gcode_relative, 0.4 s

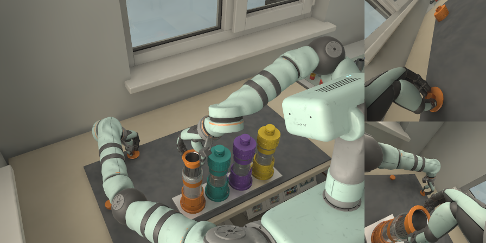R 391 154 233, -1 0 -100, 93 38 -1, 51, tips 12 2 104, 18 65 105, 3 66 105. L 682 237 33, 0 0 -100, -64 77 0, 16, tips 13 -25 104, 18 -54 105, 4 -53 105. Base. Camera -157 447 886, 68 -34 -65, -46 -89 -3

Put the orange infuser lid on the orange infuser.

T1 G91 G1 X-0.1 Y0.1 Z-37.2 A0.0 B0.0 C0.0 S35.3
T1 M100 (thumb) 1.7 0.0 0.9
T2 G91 G1 X-0.1 Y-0.5 Z-2.6 A0.0 B0.0 C0.0 S3.8
T2 M100 (thumb) 0.2 -5.2 0.1
T2 M100 (index) 0.0 4.5 0.1
T2 M100 (middle) 0.0 5.8 0.1
